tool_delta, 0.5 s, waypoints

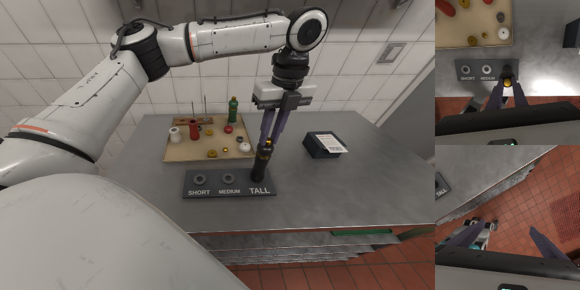R 475 179 -24, 0 100 0, 81 0 -59, 128. L 151 287 330, 0 100 0, 99 0 17, 23. Base. Head 36 43. Camera 503, 0 68 73, 100 0 0

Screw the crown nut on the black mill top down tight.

R500500500 L500500501500500620495 B500500500
